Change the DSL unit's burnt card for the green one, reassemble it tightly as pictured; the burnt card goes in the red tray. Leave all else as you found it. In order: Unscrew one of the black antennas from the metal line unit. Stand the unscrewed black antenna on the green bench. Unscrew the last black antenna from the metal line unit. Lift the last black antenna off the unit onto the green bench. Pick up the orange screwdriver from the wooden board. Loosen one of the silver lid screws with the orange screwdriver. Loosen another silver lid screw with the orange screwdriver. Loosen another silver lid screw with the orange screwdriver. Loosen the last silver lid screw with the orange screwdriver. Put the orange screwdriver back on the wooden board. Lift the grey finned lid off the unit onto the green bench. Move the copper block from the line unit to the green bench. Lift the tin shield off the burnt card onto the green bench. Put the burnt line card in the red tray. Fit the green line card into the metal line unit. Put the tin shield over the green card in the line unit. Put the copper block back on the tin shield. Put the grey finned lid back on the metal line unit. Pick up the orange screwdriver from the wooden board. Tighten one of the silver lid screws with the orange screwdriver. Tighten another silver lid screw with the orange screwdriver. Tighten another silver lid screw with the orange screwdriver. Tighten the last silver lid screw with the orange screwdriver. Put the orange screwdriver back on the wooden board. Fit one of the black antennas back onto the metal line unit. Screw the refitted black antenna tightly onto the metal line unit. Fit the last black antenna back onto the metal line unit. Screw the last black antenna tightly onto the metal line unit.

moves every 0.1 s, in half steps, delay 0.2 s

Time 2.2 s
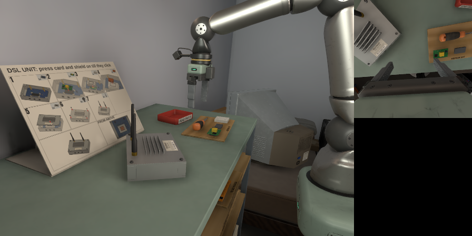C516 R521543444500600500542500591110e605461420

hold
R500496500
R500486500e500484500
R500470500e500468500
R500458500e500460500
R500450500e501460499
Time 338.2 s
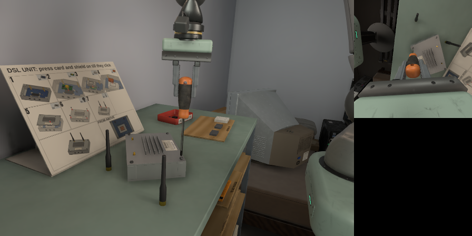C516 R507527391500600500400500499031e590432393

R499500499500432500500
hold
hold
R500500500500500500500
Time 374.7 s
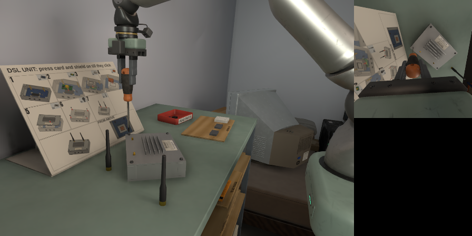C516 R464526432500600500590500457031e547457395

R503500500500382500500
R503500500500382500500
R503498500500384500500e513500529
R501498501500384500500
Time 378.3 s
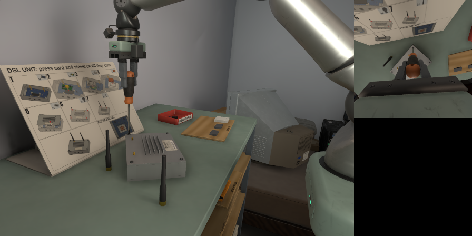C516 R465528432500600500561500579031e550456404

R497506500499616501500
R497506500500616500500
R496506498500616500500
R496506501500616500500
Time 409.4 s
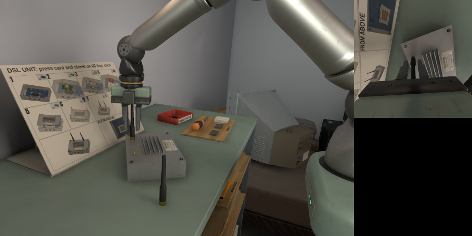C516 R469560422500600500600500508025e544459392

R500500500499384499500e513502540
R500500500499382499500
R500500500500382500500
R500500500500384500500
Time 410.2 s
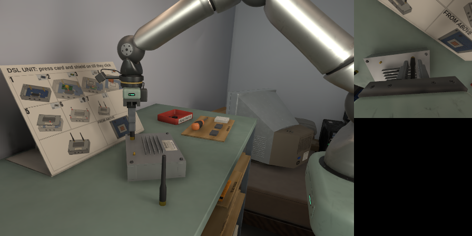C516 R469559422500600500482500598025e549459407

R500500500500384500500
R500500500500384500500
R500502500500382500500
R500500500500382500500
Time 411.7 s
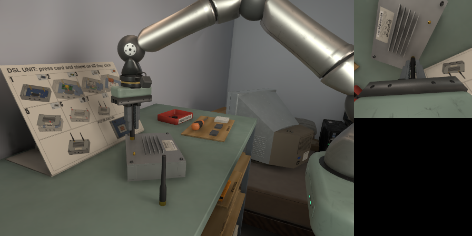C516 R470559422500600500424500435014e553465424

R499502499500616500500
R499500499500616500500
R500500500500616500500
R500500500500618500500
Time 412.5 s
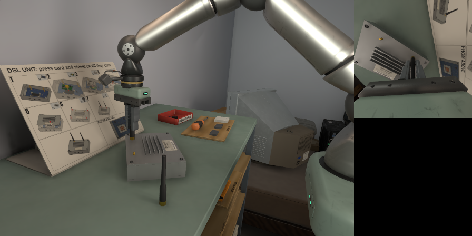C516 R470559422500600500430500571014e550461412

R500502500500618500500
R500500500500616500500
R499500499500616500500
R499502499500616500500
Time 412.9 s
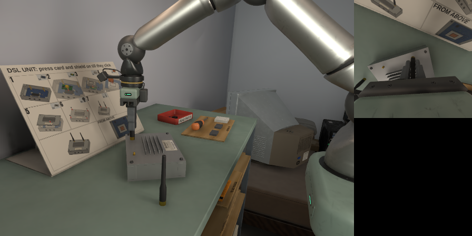C516 R470559422500600500512500599014e548459405

R499502499500616500500
R499502499500618500500
R499502499500618500500
R499500499500616500500
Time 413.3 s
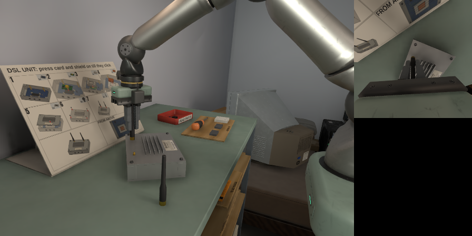C516 R470559422500600500578500563014e546458397

R499500499500616500500
R499502499500618500500
R499502499500618500500
R499502499500616500500
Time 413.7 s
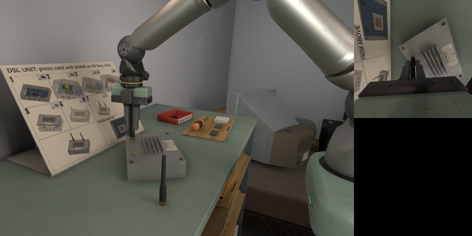C516 R470559422500600500595500468014e543459390

R499502499500616500500
R499502499500608500511
R499500499500568500500
R500500500500516500500e500500503
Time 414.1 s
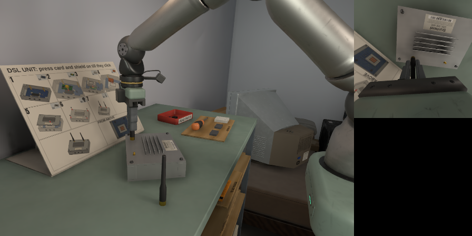C516 R470559422500600500534500406014e541461383

R501500501500454500500
R501500501500406500500
R500500500500386500500
R500500500500382500500
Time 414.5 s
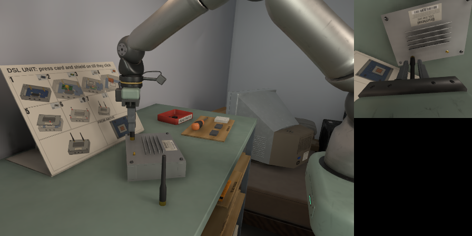C516 R469560422500600500511500401025e540461382

R500500500500382500500
R501500501500382500500
R500500500500382500500
R500500500500384500500
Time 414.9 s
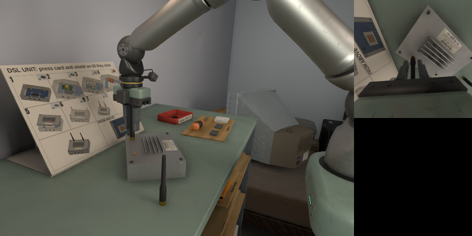C516 R469560422500600500588500453025e543459389

R500500500500384500500
R500500500500384500500
R500500500500382500500
R500500500500382500500
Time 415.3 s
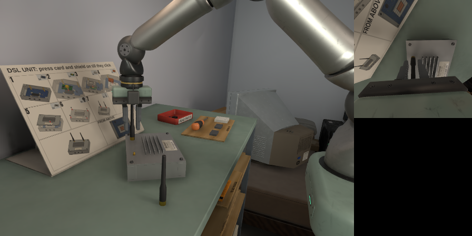C516 R469560422500600500596500529025e545458396

R501500501500384500500
R500500500500384500500
R500500500500384500500
R500502500501384499500
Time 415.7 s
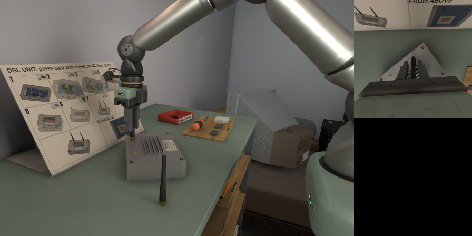C516 R469560422499600500526500597025e548459403

R500502500501384499500
R500500500500382500500
R500498500500382500500
R500500500500384500500e510516540
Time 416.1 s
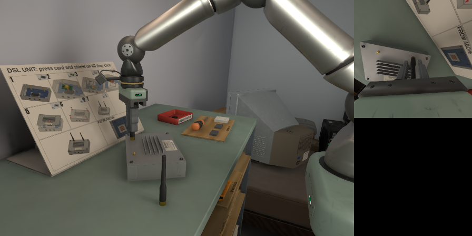C516 R469560422500600500451500587025e549460410

R500502500500384500500
R500500503500384500500
R499500499500382500500
R500500500500390500475
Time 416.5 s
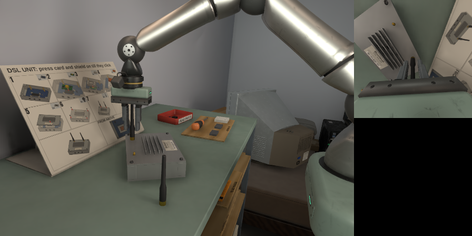C516 R470560422500600500400500505025e552463418

R501500501500432500500
hold
hold
hold
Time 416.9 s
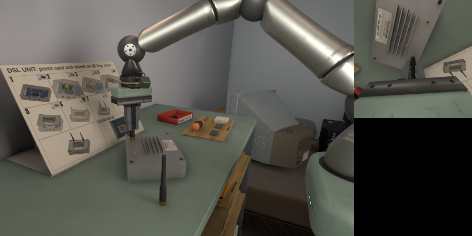C516 R470560422500600500423500436014e553466424

hold
R499500499500550500500
R499500499500600500500
R499500499500616500500
R499500499500616500500
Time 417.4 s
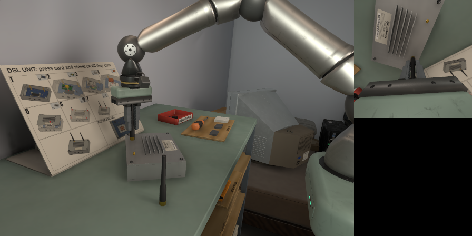C516 R469560422500600500415500448014e553465423

R499500499500616500500
R499500499500616500500
R499500499500616500500
R499500499500618500500
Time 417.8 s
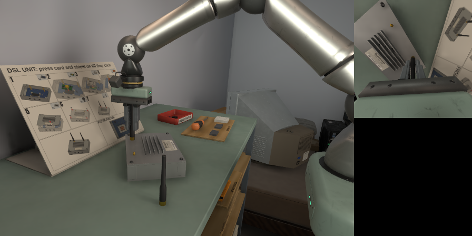C516 R469560422500600500403500523014e551462415

R499500499500618500500
R499502499500616500500
R499500499500616500500
R499500499500618500500
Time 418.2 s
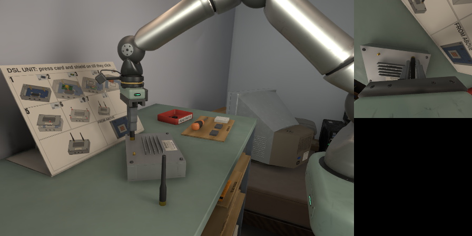C516 R469560422500600500457500590014e549460408

R499500499500618500500
R499500499500616500500
R499500499500616500500e491498476
R499500499500618500500
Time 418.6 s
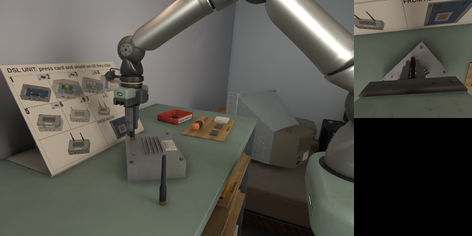C516 R469560422500600500553500585014e547459401

R499500499500618500500
R499500499500616500500
R499500499500616500500
R499500499500618500500
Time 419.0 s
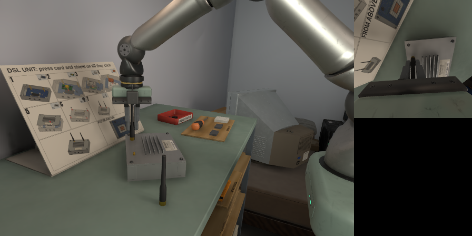C516 R469560422500600500599500511014e545459394

R499500499500618500500
R499502499500616500500
R499502499500616500500
R499500499500608500511
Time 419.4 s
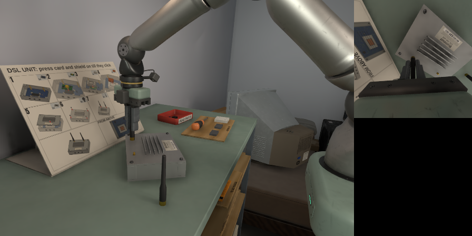C516 R470560422500600500571500429014e542460387

R499500499500568500500
hold
hold
R501502501500492500500
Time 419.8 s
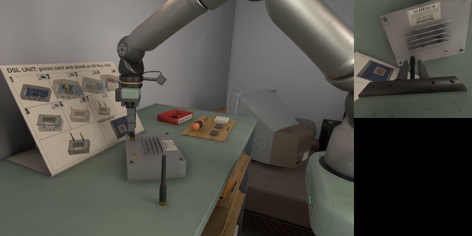C516 R469560422500600500505500400025e540461381

R501502501500450500500
R501500501500406500500
R500500500500386500500
R500500500500384500500
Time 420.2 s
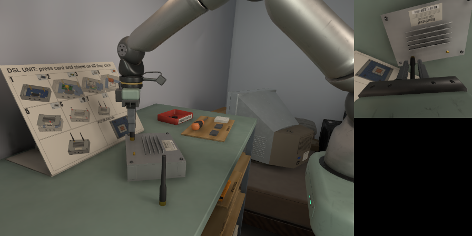C516 R469560422500600500520500402025e540461382

R500500500500382500500
R500500500500382500500
R500500500500384500500
R500500500500384500500
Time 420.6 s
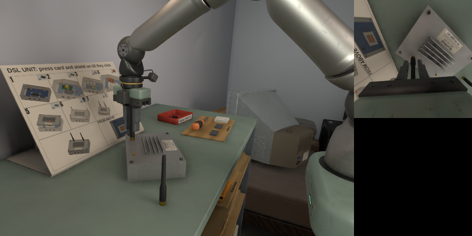C516 R469560422500600500588500453025e543459389

R500500500500382500500
R500500500500384500500
R500500500500384500500
R500500500500384500500
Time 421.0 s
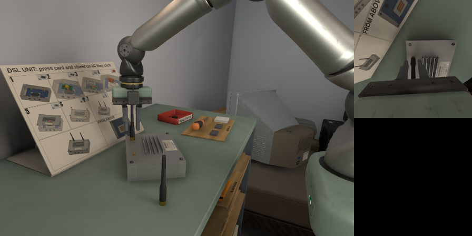C516 R469560422500600500596500529025e545459396

R500500500500382500500
R500500500500382500500
R500500500500384500500
R500500500500384500500
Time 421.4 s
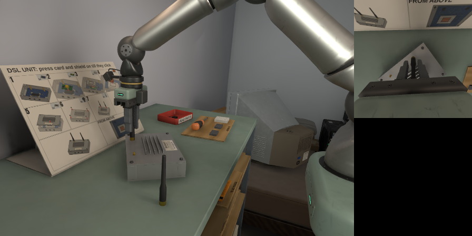C516 R469560422500600500526500597025e547459403

R501500501501382499500e511510539
R500500500500382500500
R500500500500384500500
R500500500500384500500
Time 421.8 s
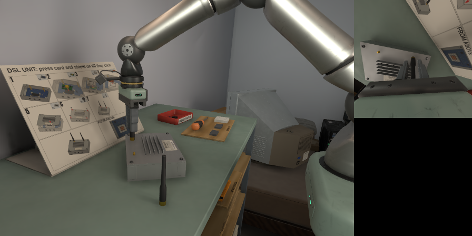C516 R469560422500600500450500587025e550460411

R500500500500384500500
R500500500500384500500
R500502500500382500500
R500500500500390500475
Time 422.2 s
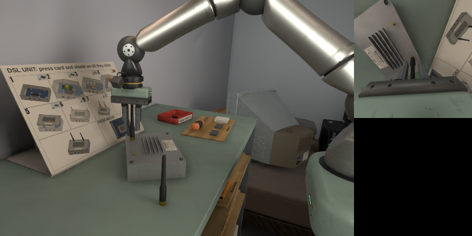C516 R469560422500600500401500516025e551463418

R500500500500432500500
hold
hold
hold
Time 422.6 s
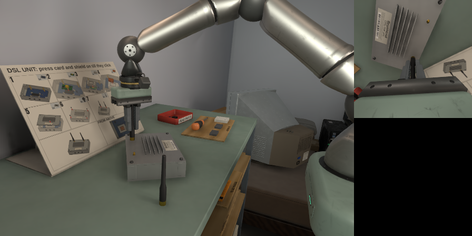C516 R469560422500600500421500438013e553466424

hold
R499500499500550500500
R499500499500600500500
R499500499500616500500
R499500499500616500500
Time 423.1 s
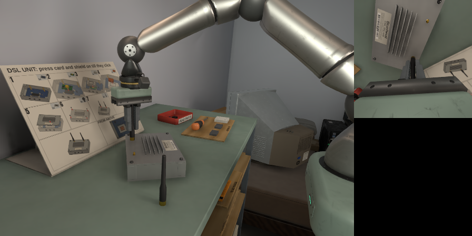C516 R470560422500600500415500448013e552465423

R499500499500618500500
R499500499500618500500
R499500499500618500500
R499500499500620500500
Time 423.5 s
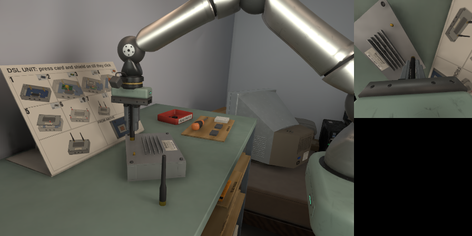C516 R470560422500600500405500533013e551462416

R499500499500620500500
R499500499500618500500
R499500499500618500500e491496473
R499500499500618500500
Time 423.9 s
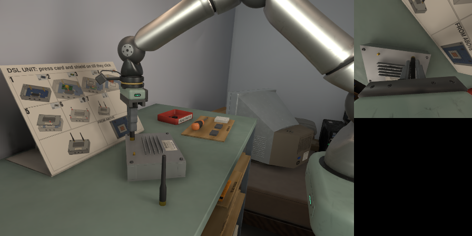C516 R470560422500600500467500594013e549460408

R499500499500618500500
R499500499500616500500
R499500499500616500500
R499500499500618500500
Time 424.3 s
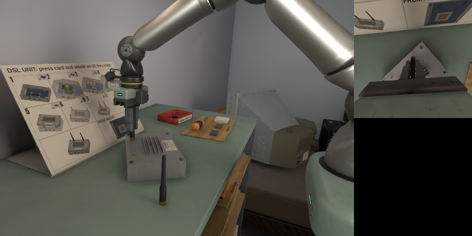C516 R470560422500600500553500585013e547459401

R499500499500618500500
R499500499500616500500
R499500499500616500500
R500500500500618500500
